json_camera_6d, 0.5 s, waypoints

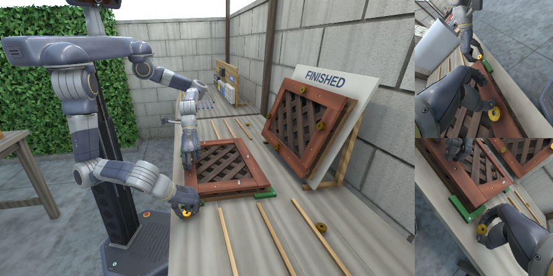R -70 254 679, 4 90 44, 87 -25 43, 22, tips 15 28 124, 24 65 125, 6 65 125, -10 43 56, -22 42 51. L -80 111 843, 5 90 43, -6 -43 90, 44, tips 20 -16 125, 24 -74 125, 7 -75 126, -10 -40 66, -21 -39 59. Base. Camera 536, -4 -90 -43
{"right": {"position": [-0.070, 0.254, 0.679], "rotation": [-0.498, -0.360, 0.789, 0.866, -0.249, 0.433], "gripper": 0.022, "thumb": [0.015, 0.028, 0.124], "index": [0.024, 0.065, 0.125], "middle": [0.006, 0.065, 0.125], "ring": [-0.010, 0.043, 0.056], "little": [-0.022, 0.042, 0.051]}, "left": {"position": [-0.080, 0.111, 0.843], "rotation": [-0.997, 0.065, -0.032, -0.056, -0.428, 0.902], "gripper": 0.044, "thumb": [0.020, -0.016, 0.125], "index": [0.024, -0.074, 0.125], "middle": [0.007, -0.075, 0.126], "ring": [-0.010, -0.040, 0.066], "little": [-0.021, -0.039, 0.059]}, "base": [0.000, 0.000, 0.000]}

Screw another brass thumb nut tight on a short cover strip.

{"right": {"position": [-0.071, 0.252, 0.680], "rotation": [-0.497, -0.358, 0.790, 0.867, -0.248, 0.433], "gripper": 0.007, "thumb": [0.016, 0.041, 0.120], "index": [0.023, 0.059, 0.123], "middle": [0.006, 0.058, 0.122], "ring": [-0.010, 0.043, 0.056], "little": [-0.022, 0.042, 0.051]}, "left": {"position": [-0.085, 0.079, 0.883], "rotation": [-0.991, 0.093, -0.092, -0.123, -0.424, 0.897], "gripper": 0.045, "thumb": [0.015, -0.017, 0.125], "index": [0.024, -0.074, 0.125], "middle": [0.007, -0.075, 0.126], "ring": [-0.010, -0.040, 0.066], "little": [-0.021, -0.039, 0.060]}, "base": [0.000, 0.000, 0.001]}
